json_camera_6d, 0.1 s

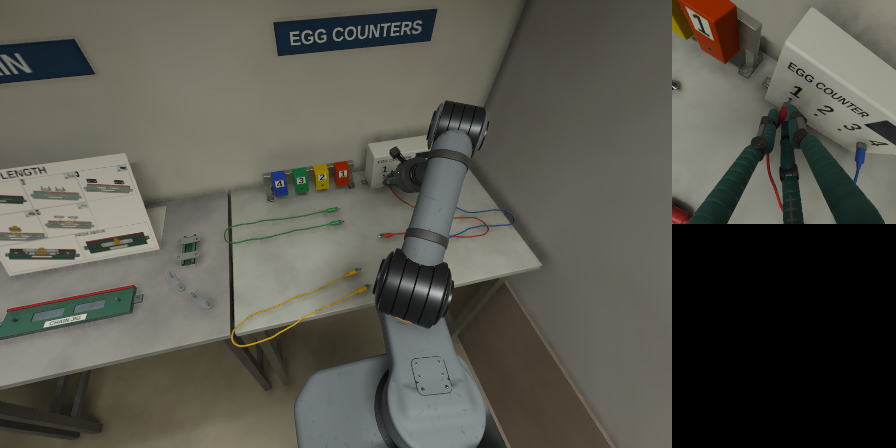R 185 -150 1068, -26 -5 96, 11 -99 -2, 17. Base. Camera 809, 0 -63 -78
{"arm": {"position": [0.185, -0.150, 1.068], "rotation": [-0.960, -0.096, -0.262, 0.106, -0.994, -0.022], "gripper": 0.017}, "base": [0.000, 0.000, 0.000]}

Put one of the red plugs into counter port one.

{"arm": {"position": [0.183, -0.158, 1.073], "rotation": [-0.961, -0.094, -0.259, 0.106, -0.994, -0.032], "gripper": 0.000}, "base": [0.000, 0.000, 0.000]}
